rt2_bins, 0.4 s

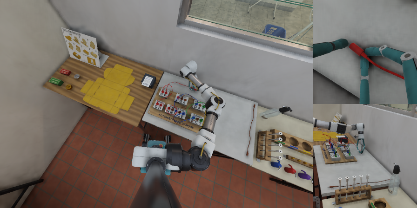R 669 -345 15, -19 -36 -91, 44 80 -41, 23, tips 0 -40 200, 6 3 199, -6 3 199. Base. Camera 94 -3 1006, 36 3 -93, 8 -100 0

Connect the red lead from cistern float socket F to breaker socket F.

0 129 130 128 90 149 126 223 128 128 128 128 128 128 128 128 128 128 128 128
